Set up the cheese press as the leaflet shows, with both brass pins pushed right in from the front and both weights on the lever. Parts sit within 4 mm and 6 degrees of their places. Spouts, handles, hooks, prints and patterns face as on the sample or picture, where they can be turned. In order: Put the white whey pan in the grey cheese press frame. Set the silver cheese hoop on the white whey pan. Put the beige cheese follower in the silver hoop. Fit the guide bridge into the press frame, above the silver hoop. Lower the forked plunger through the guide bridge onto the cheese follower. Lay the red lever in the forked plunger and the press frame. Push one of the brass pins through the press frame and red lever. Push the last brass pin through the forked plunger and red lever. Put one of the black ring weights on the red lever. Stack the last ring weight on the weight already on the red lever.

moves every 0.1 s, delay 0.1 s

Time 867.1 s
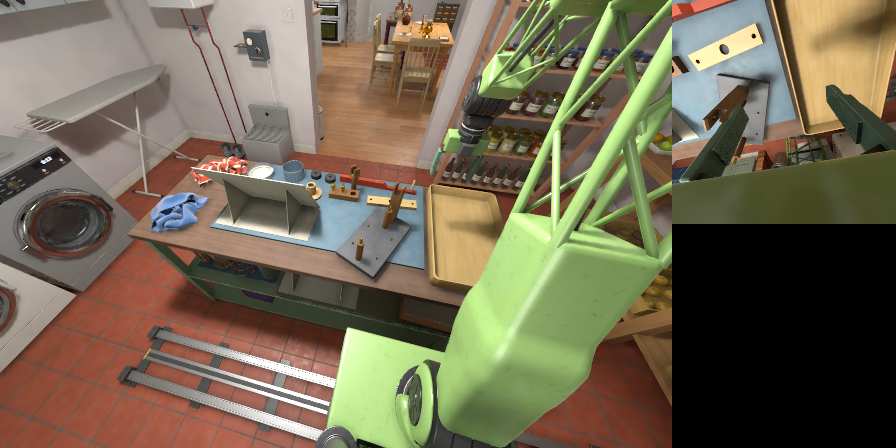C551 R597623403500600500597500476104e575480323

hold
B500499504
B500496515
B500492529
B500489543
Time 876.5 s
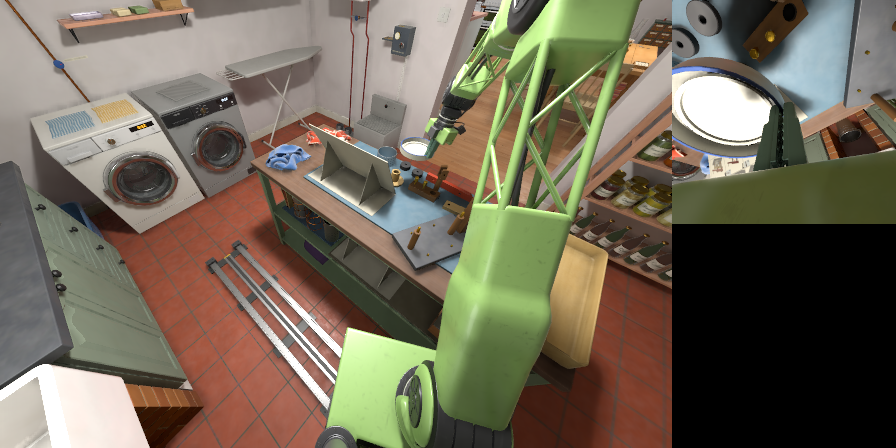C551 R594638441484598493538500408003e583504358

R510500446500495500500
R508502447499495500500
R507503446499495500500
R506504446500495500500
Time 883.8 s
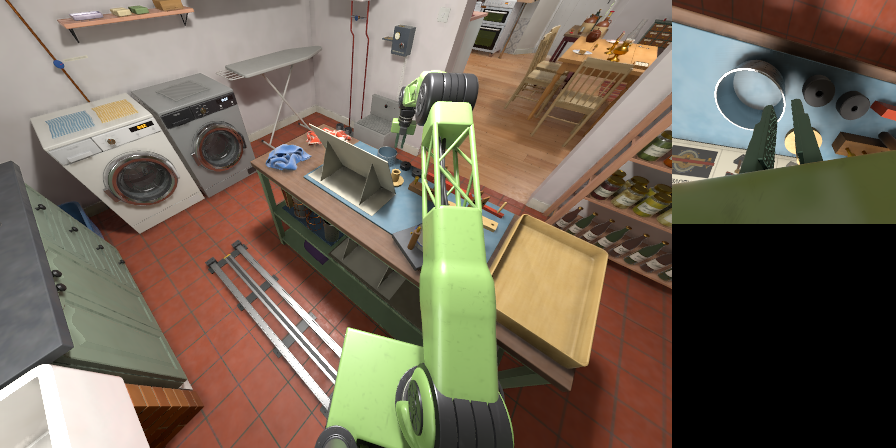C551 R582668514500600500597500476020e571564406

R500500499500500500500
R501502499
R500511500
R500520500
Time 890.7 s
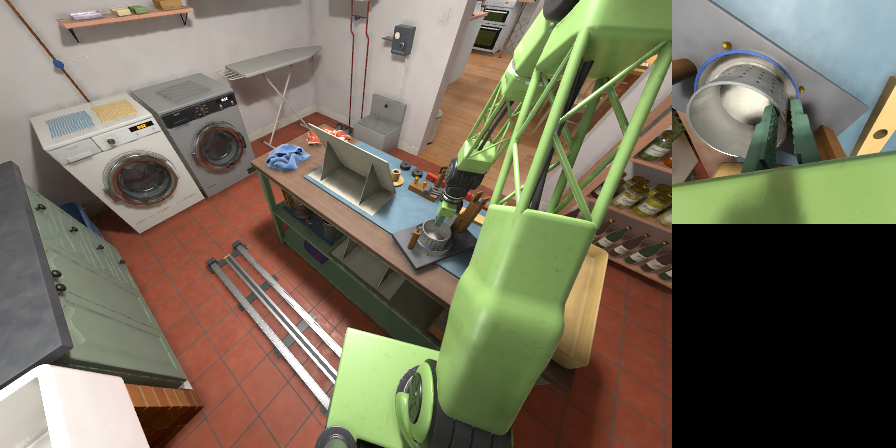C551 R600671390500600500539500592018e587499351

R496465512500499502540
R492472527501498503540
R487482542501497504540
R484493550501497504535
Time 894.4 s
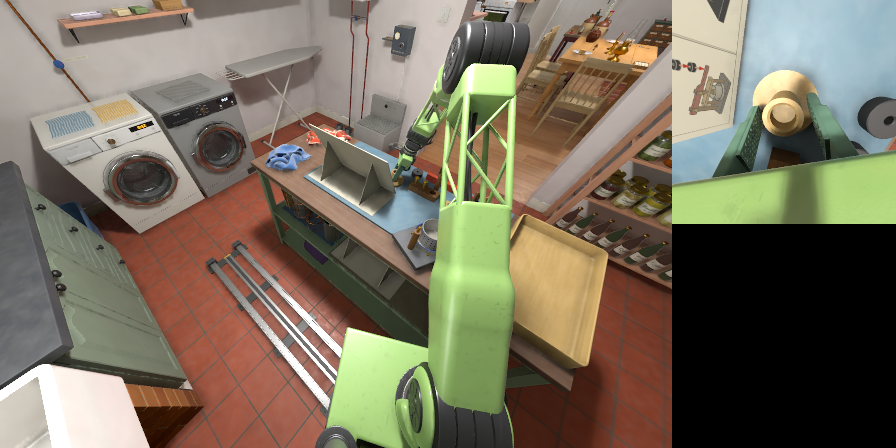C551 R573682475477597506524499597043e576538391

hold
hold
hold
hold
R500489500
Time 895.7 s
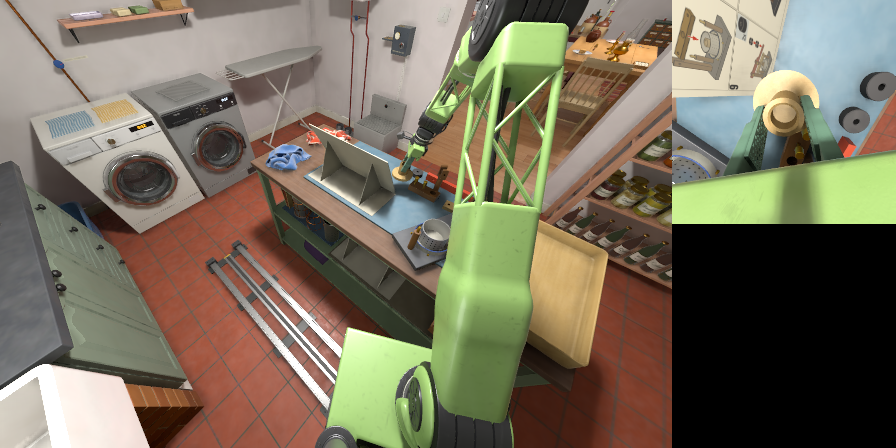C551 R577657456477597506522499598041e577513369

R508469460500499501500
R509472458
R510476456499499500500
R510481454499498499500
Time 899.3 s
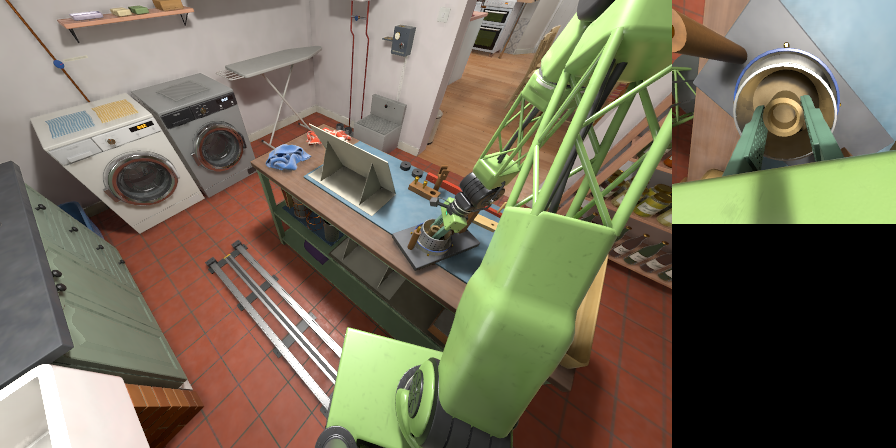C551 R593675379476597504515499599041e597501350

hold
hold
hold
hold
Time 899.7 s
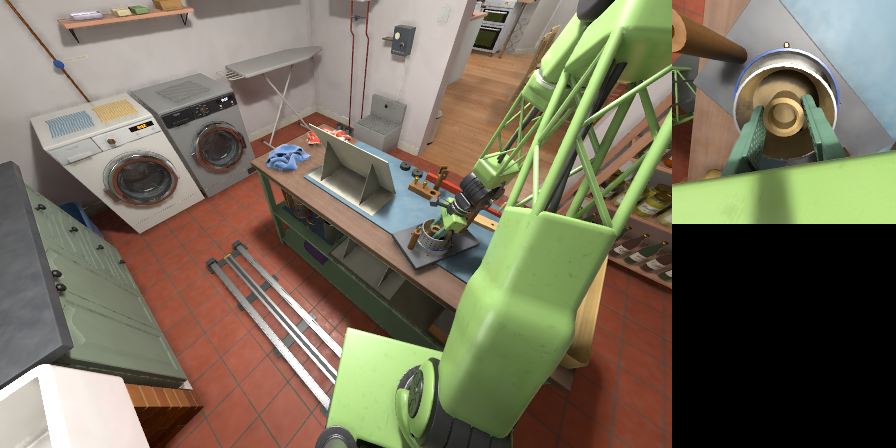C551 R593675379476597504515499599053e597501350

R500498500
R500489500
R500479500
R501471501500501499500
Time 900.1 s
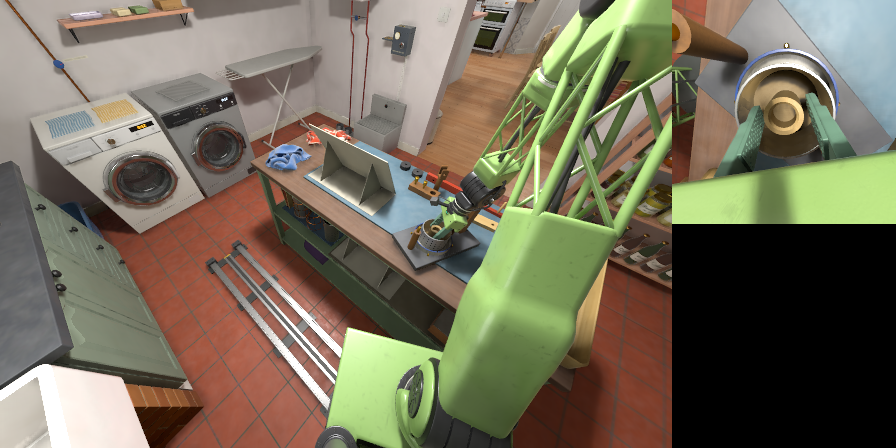C551 R593671379476597504515499599053e596498346

R502468506500502499513
R505468519499504498500
R510471532499506497500
R512474540499507497500
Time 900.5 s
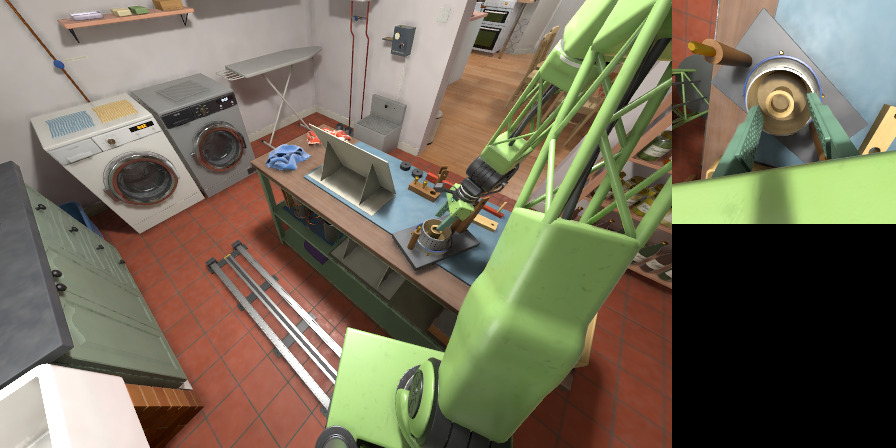C551 R595657385479598505520500598066e590490337

R512476542498508497500
R515480543498508497500
R520483542499508497500
R528488538499508496500
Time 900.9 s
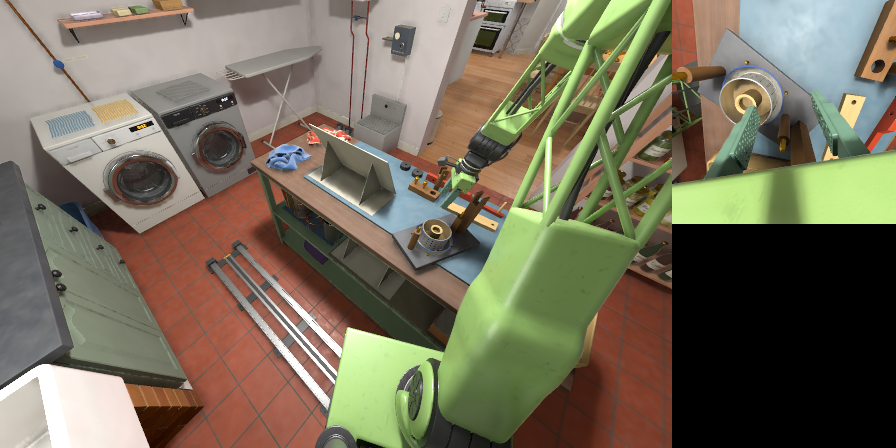C551 R601647404484599504531501595066e589491339

R534494533499508496500
R540504524499508497500
R545512514499508497500
R546519505499508496500
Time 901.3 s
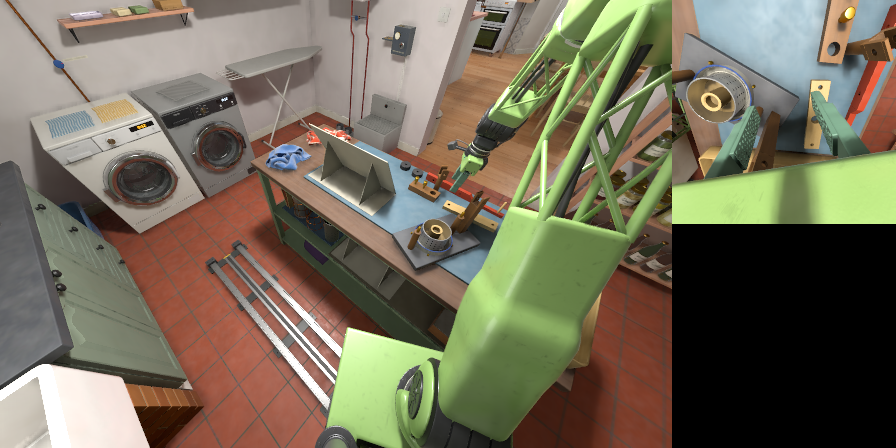C551 R617646416489599503543501590066e596497345

R545524498499508496500
R543527496498508496500
R540530495498508496500
R534533496499507496500
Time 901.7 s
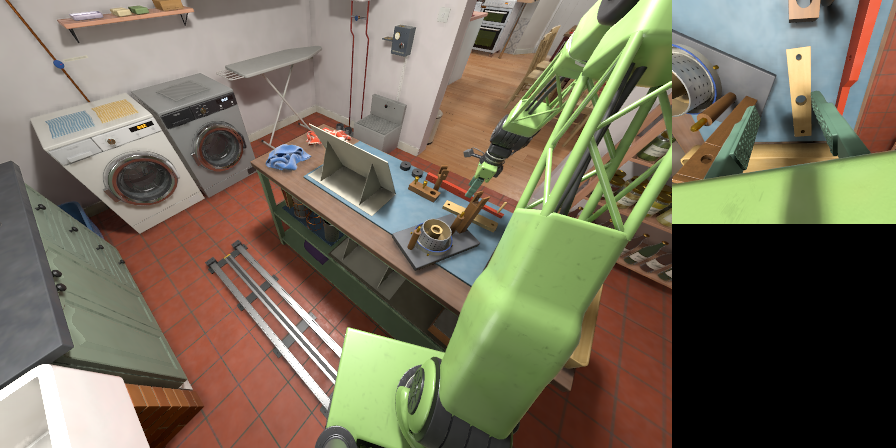C551 R637657416495600502554501584066e608505351

R528534496499506497500
R517530498499505497500
R508522499499504497500
R502511499
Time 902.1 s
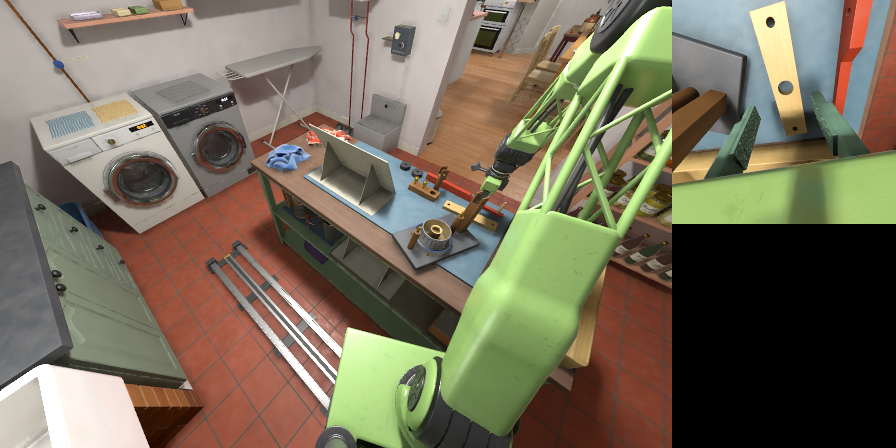C551 R647671415500600500561500579066e615514357

R501504500500501500500
hold
hold
R499508500
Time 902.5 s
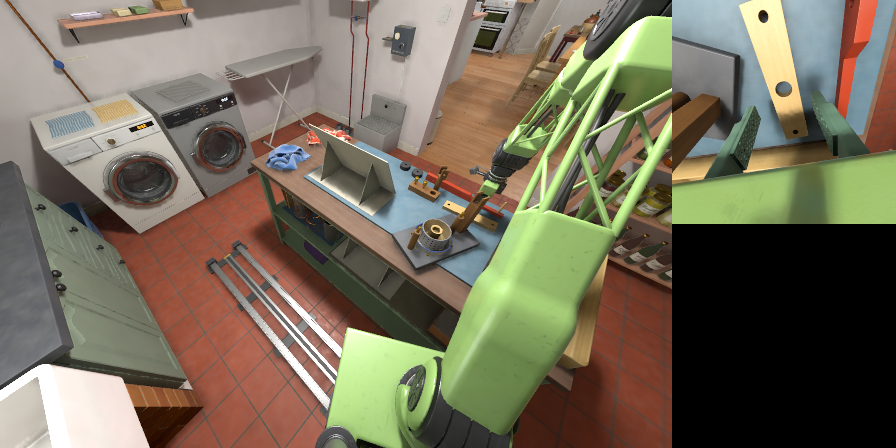C551 R648673415500600500562500578066e616514357

R499517500
R500523500
R500523500
R500521500
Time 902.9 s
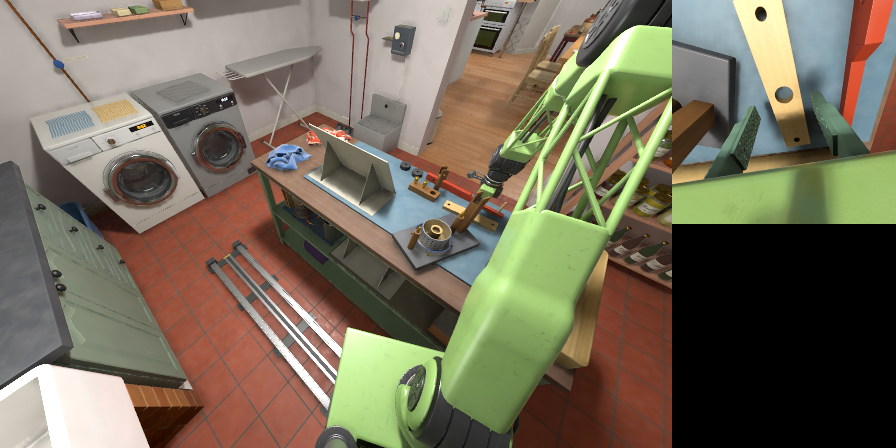C551 R648680415500600500562500578066e618520362

R500520500
R500517500
R500514500
R500508500
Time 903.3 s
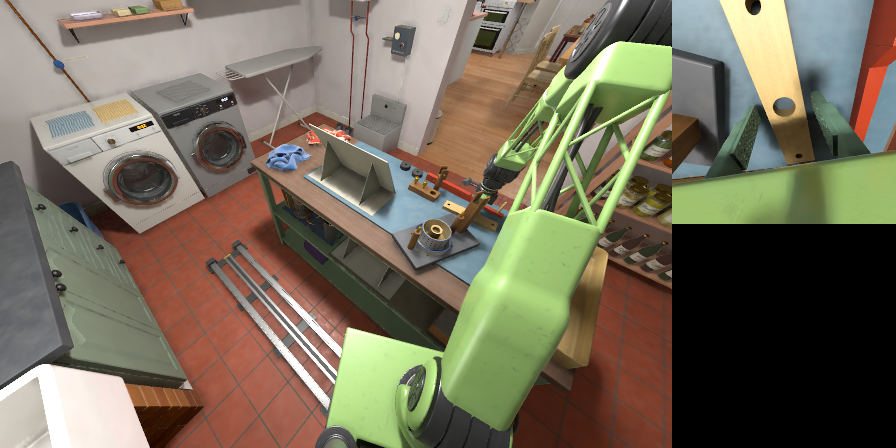C551 R648689415500600500562500578066e620525366

hold
hold
R500500500500500500472
hold
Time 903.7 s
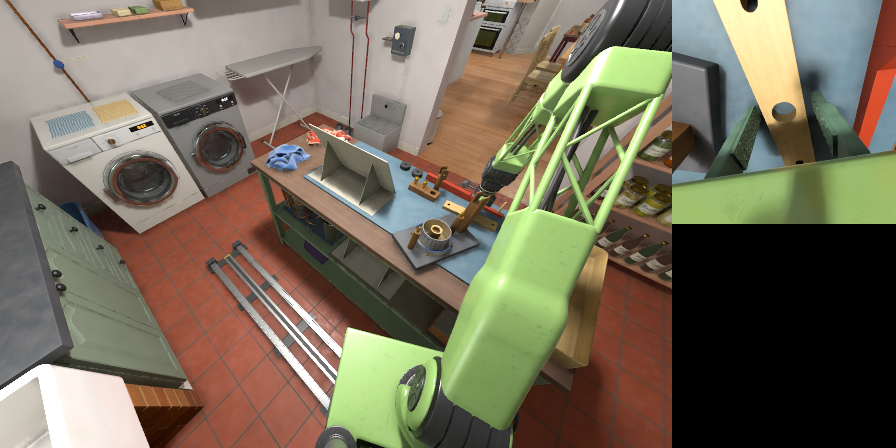C551 R648690415500600500562500578066e620526366

hold
hold
hold
hold
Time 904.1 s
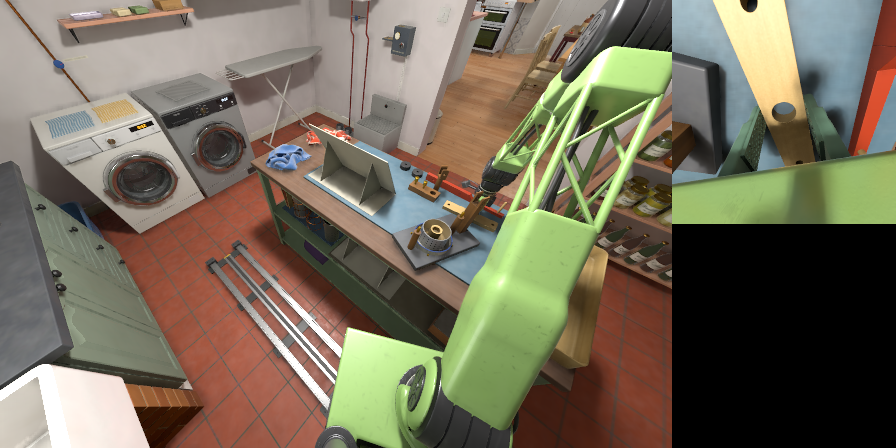C551 R648690415500600500562500578047e620526366

hold
hold
R500489500
R500476500501499500500
R499463500501495500500
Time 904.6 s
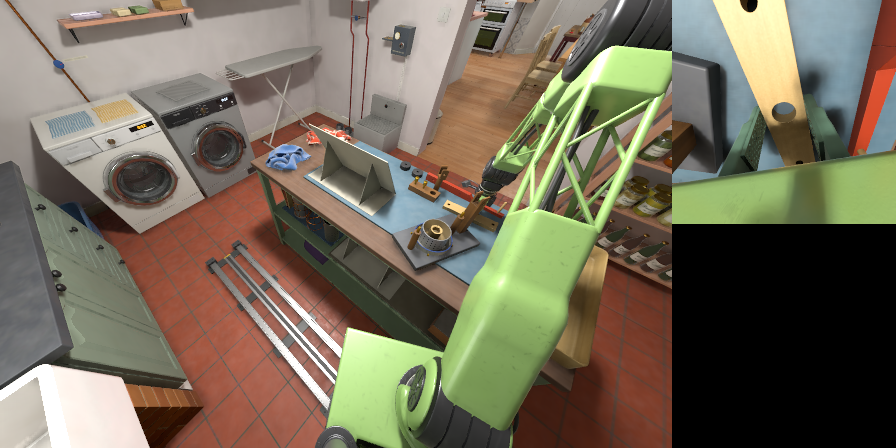C551 R648687414500600500562500578047e619522363

R499457499500491500500
R498451498499488500500
R496447497500487500500
R494446497500487500500
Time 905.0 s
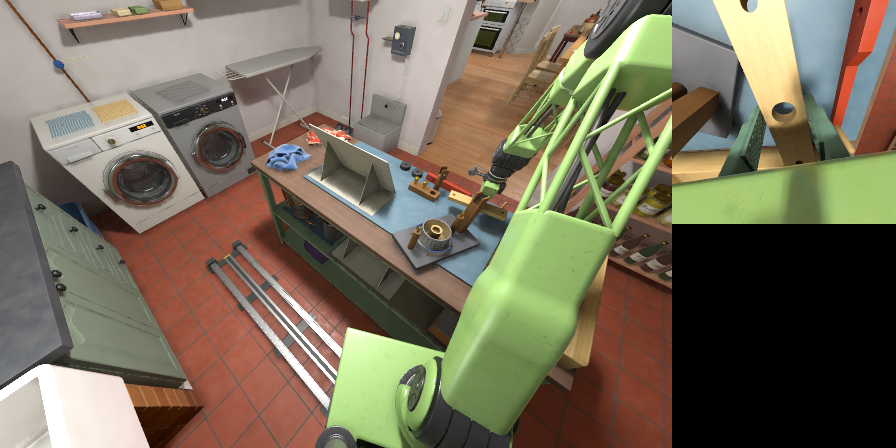C551 R647667414500600500550500587047e612509352

R491447495500487500500
R488449492500487500500
R484451489499487500500
R478454485499487500500
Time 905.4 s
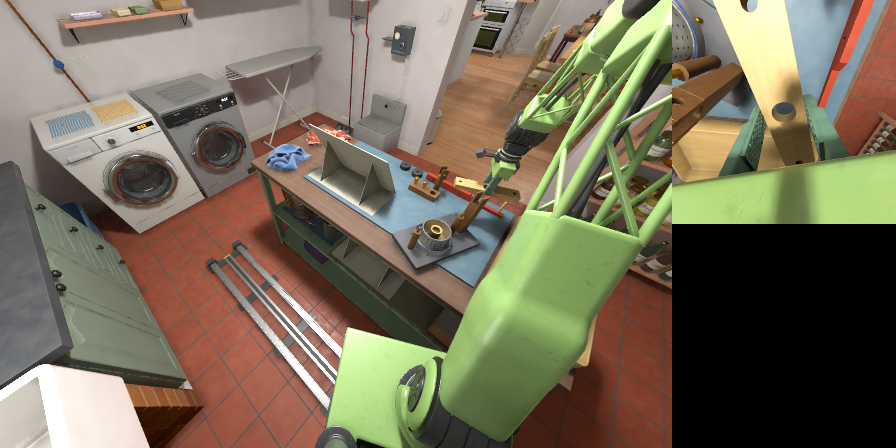C551 R642643411500600501531499595047e603495339

R472460482500487500500
R466467477500487500500
R461476474499487500500
R458485472499487500500
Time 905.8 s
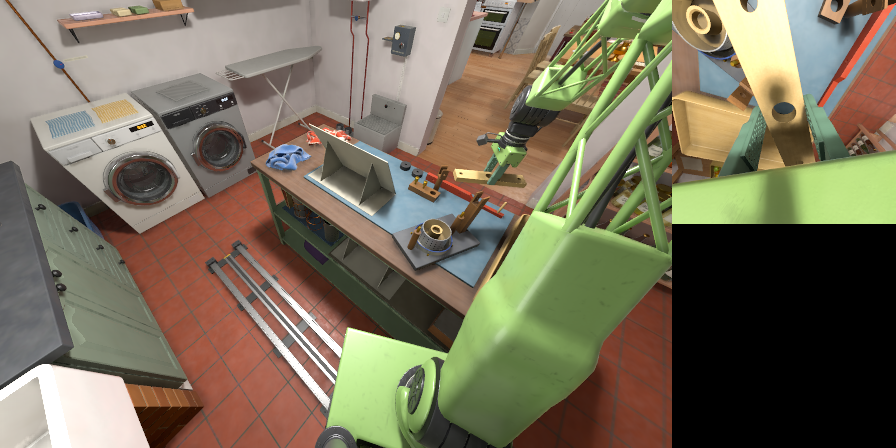C551 R629627402501600500511499599047e590483324

R457491471500487501500
R457499470500487501500
R457507471499487500500
R460518474499487500500
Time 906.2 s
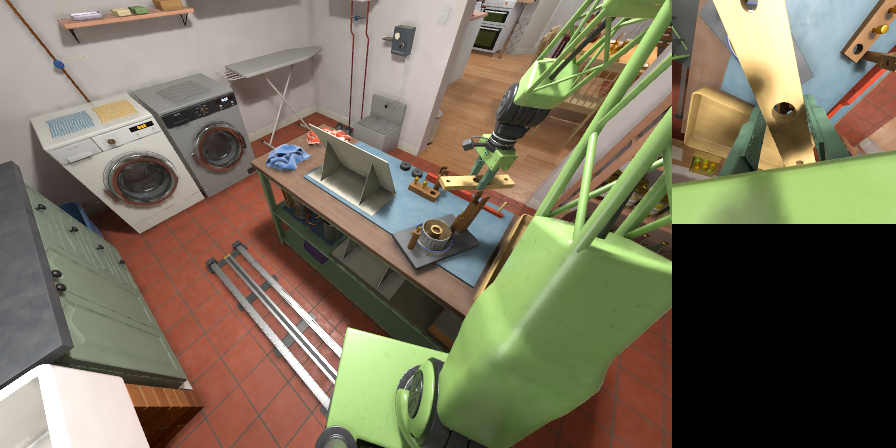C551 R610625389501600501491499600047e580477314

R465529477500487500500
R474538483500487501500
R483542489499488501500
R492537495499491500500
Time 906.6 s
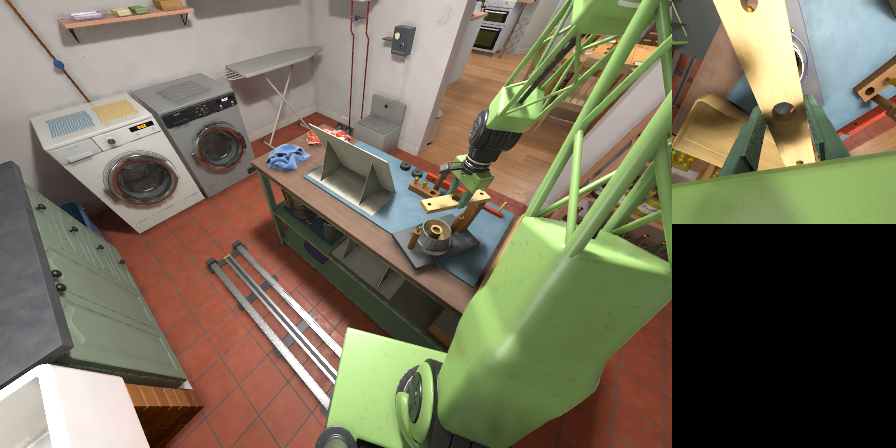C551 R596639380501600500471500596047e577479322

R497526497500494500500
R499512499501496500500
R500504500
hold
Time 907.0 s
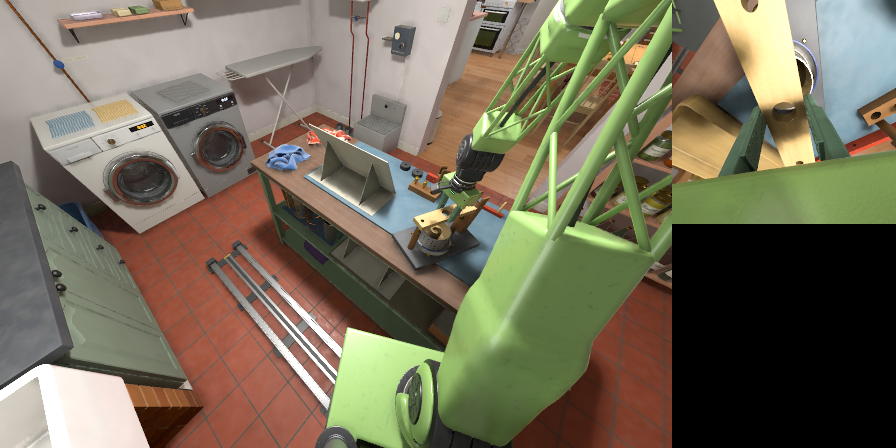C551 R594649379501600500463500593047e579483327

hold
R501504500500501501500
R501509499
R501511500499500501500
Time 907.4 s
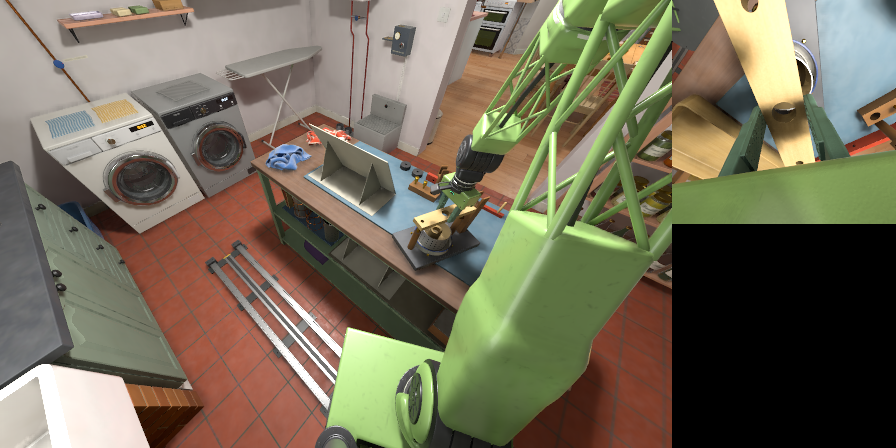C551 R595650379500600500463500593047e580484329

R500510500
R500512500
R500514500
R500512500
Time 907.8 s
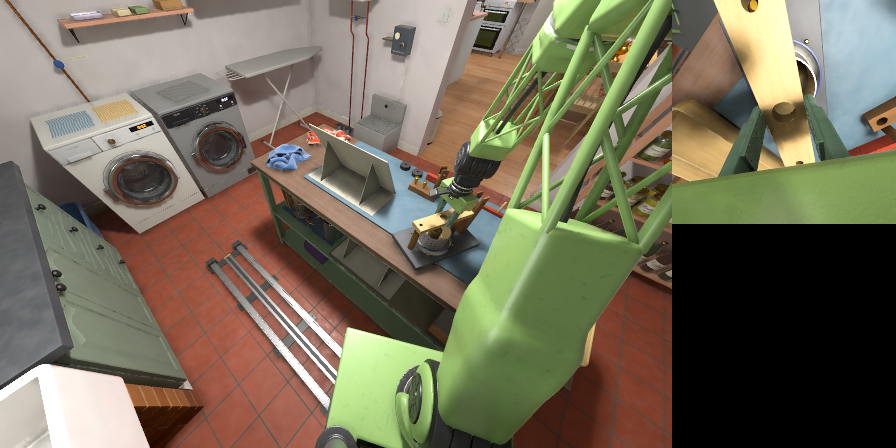C551 R595655378499600500463500593047e581487335

R500509500
R500505499
hold
hold
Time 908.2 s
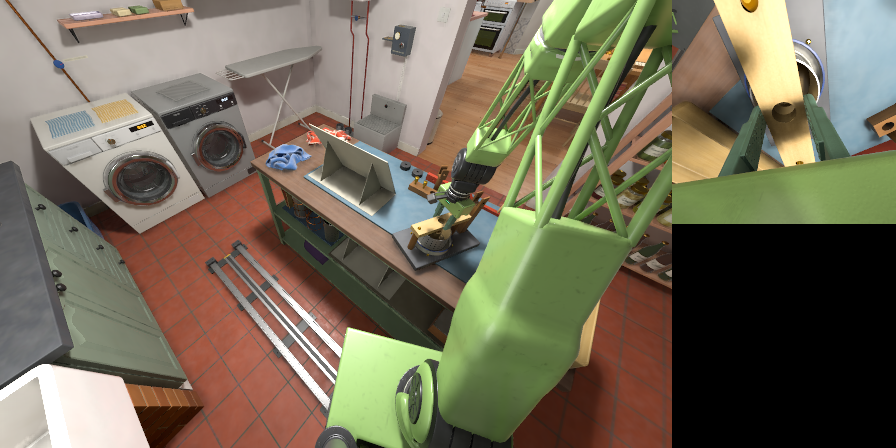C551 R595659378499600499463500593047e582488337

R500500500
R500500500500500500513
hold
hold
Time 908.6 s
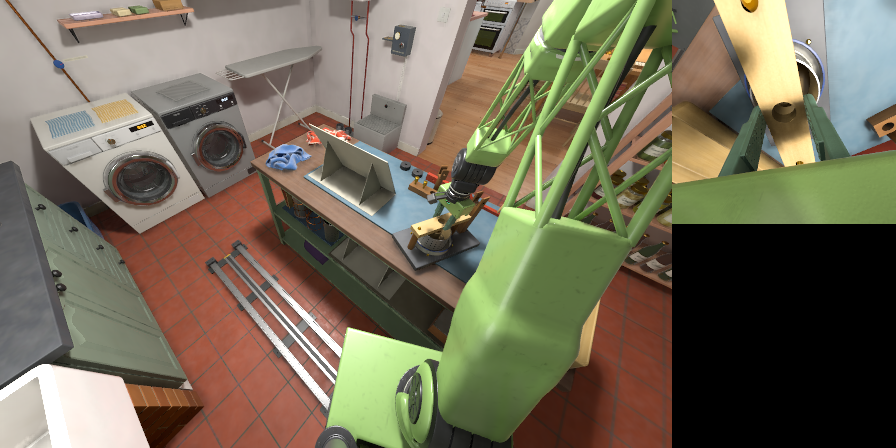C551 R595659378499600500463500593050e582489337

hold
R500498500
R500489500
R501479502500501500500
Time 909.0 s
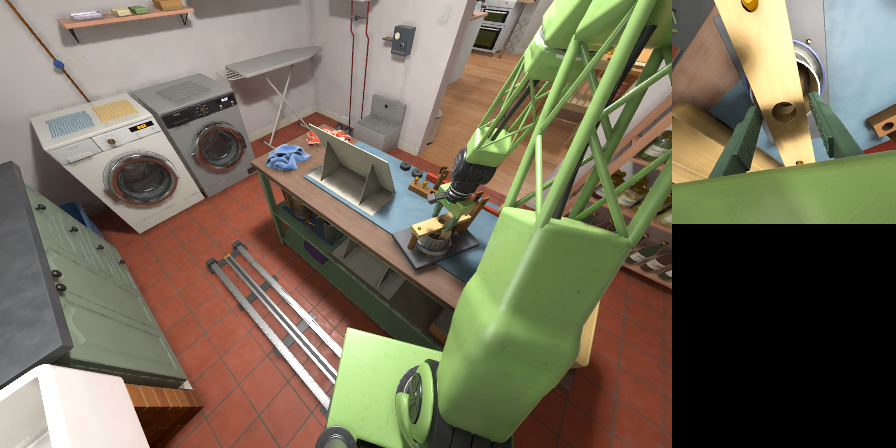C551 R595658378499600500463500593060e582487335

R504475513500503500500
R509477528500505500497
R514485539500506500500
R516491546500507500500
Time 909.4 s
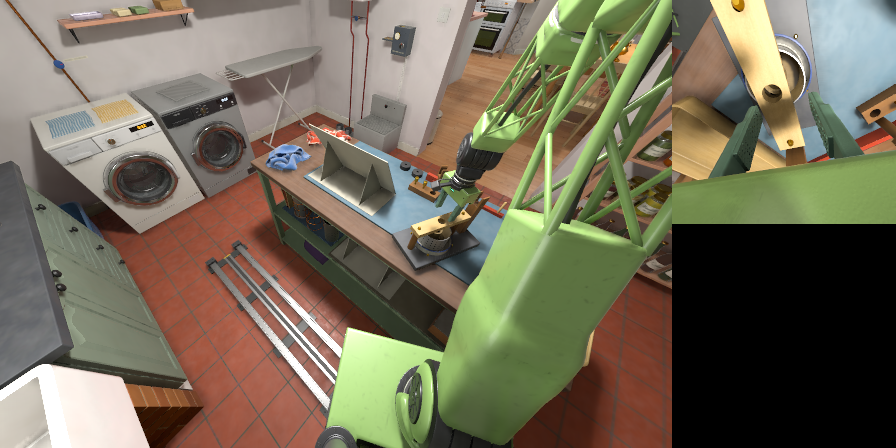C551 R597648387499600500468500595057e581485332

R517495549500508500500
R517496549501508500500
R517496549501508500500
R517496549500508499500
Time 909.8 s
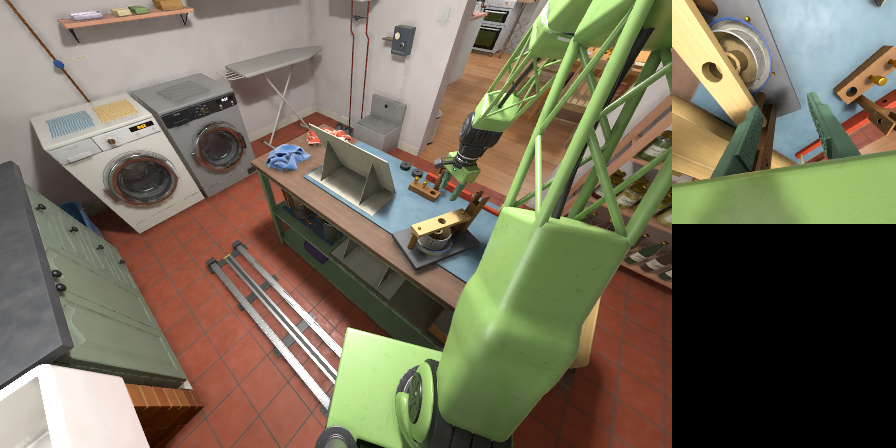C551 R605645408499600500480500598057e585492342

R517496548500507499500
R517495548501507500500
R517496549501508500500
R516498549501508500500
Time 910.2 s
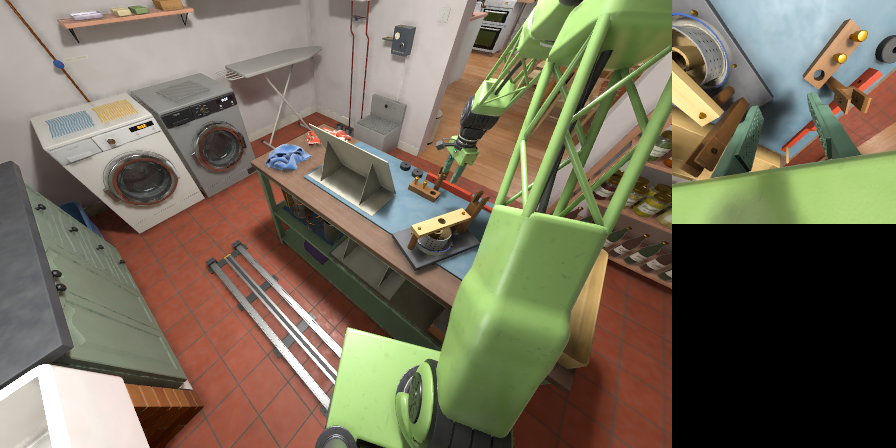C551 R613643430499600500492500600057e588501353

R516500547501507500500
R515502543500507499500
R511507532500505499500
R507511521501504500500
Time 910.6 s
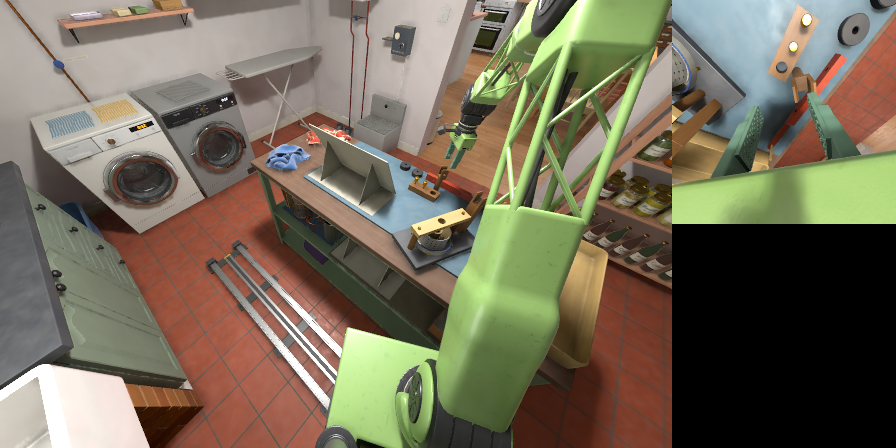C551 R619643450500600499503501600057e592511364

R504506509
hold
R499499500
hold
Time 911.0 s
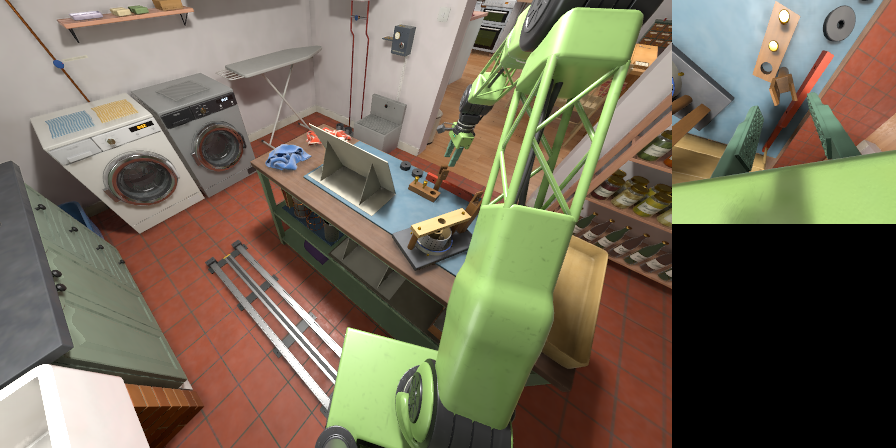C551 R621646454500600500505500600057e593513366

R500502500
R500509500
R499517500
R499521500
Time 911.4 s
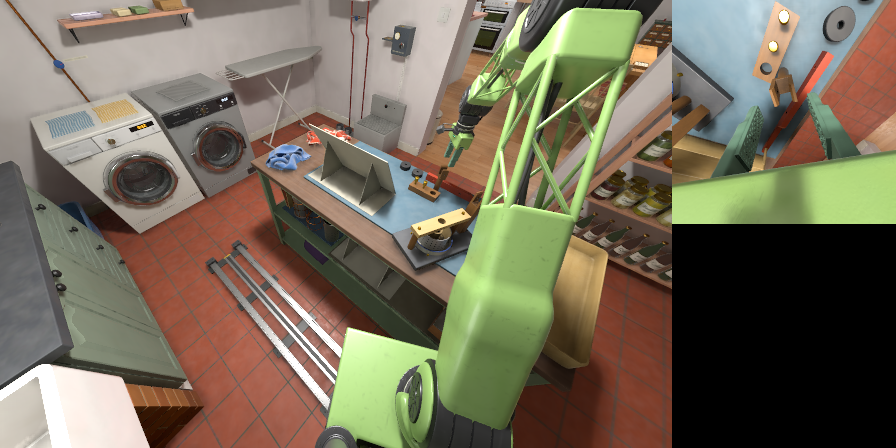C551 R621648454500600500505500600057e593515367

R499521500
R500521500
R500521500
R500518500
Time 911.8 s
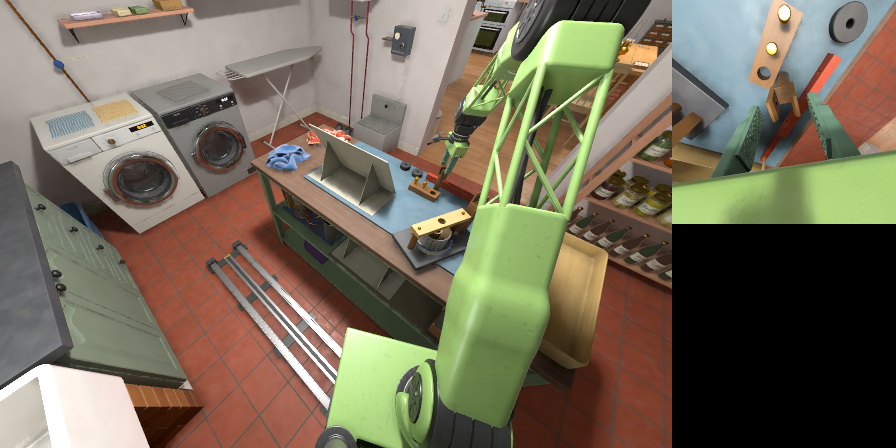C551 R620658454500600500505500600057e594519371

R500516500
R500509500
hold
R500500499
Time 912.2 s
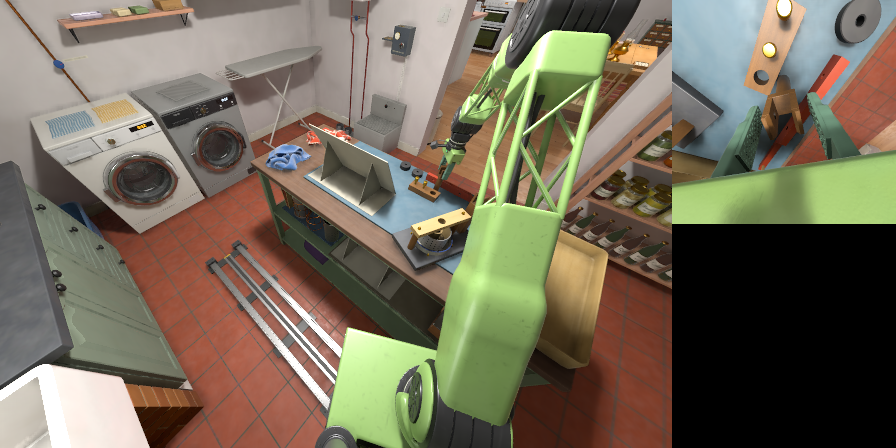C551 R620663454500600500505500600057e595521373

R500500500500500500469
R500500500
hold
hold
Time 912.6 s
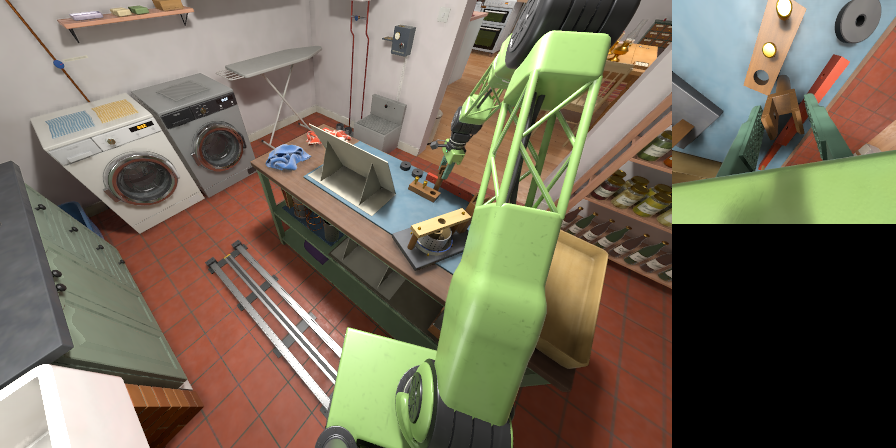C551 R620663454500600500505500600037e595521373

hold
hold
hold
hold
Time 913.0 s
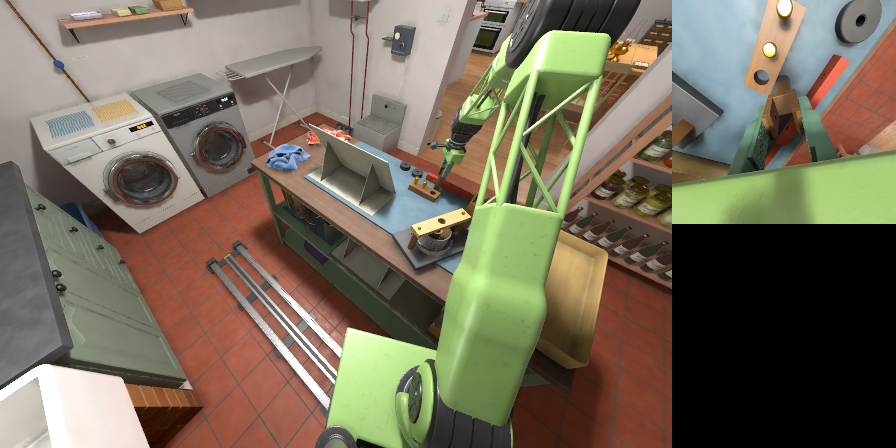C551 R620663454500600500505500600036e595521373

R500489500
R500476500
R499468498
R498468495499499500500
